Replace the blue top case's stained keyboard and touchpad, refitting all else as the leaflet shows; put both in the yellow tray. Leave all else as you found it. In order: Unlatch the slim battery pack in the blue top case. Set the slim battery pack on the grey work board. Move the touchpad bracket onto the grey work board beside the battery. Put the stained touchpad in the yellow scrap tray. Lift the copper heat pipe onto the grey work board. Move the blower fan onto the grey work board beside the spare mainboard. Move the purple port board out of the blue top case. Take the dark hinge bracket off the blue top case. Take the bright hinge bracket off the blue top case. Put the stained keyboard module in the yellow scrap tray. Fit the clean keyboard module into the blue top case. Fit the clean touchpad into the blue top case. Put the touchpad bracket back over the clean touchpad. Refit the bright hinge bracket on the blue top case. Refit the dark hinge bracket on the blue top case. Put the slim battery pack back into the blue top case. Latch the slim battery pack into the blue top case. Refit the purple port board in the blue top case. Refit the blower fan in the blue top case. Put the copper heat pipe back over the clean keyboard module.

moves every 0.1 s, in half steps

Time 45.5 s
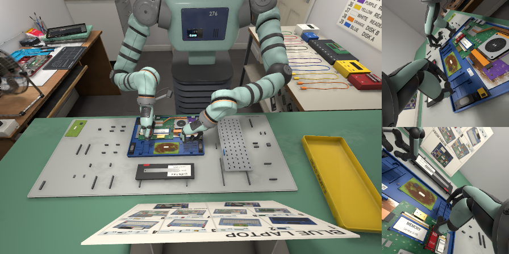C547 R464632361499600498488498401025t513513591i514565592m505536562e419616435 L503633351497600498597504523000t515469591i516455592m506464562e583593398

R510504510 Lt500496500
Lt500496500
Lt500496500
Lt500499499i500502499m500500499
Lt500499498i500504498m500500498
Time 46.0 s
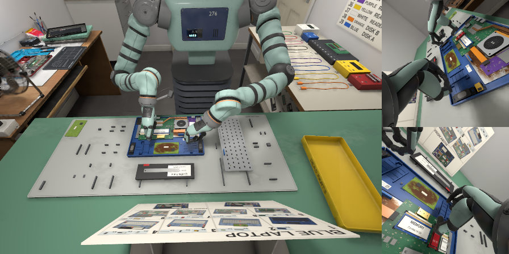C547 R464633361500600498488498401025t513513591i514565592m505536562e420616436 L504633350497600499597503524000t514466591i516456592m506464562e586593399

R500494502 L500496502
R490488502 L484498504500504500500t500501499i500499499
R478482502 L462502505500508500500t500507500i499491500m500500501
R468476501502500500500 L436504505500514500500t500511500i498486500
R462472499504500500500 L416506507500522500500t500510501
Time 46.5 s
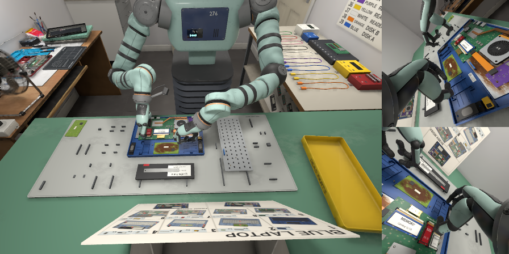C547 R459629361500600499488499401025t513513591i514565592m505536562e417615436 L494634351497600500599503516006t514474590i515447591m506464562e578593397

R466476499 L414506507498522500500i499493500
R476480502 L424504507498520500500t500503500
L444502507498514502500
R500494502500500500500 L464500505498508502500
L484498504
